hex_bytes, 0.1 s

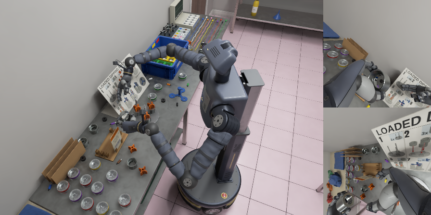R -283 1051 1077, 18 22 -96, -62 78 6, 80, tips 15 -1 124, 24 94 125, 7 94 125, -10 40 66, -22 39 60. L -247 1038 879, -31 36 88, 93 -7 35, 56, tips 14 -11 124, 23 -82 125, 6 -82 125, -10 -43 56, -22 -42 51. Base. Camera 1305, -3 74 67, 100 4 0

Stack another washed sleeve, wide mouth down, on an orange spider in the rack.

82D7E58538678A585E2B980080080080080080080080080080080080080080080088781D8B981F8C97EA919800800800800800800800800800800800800800800800800800800
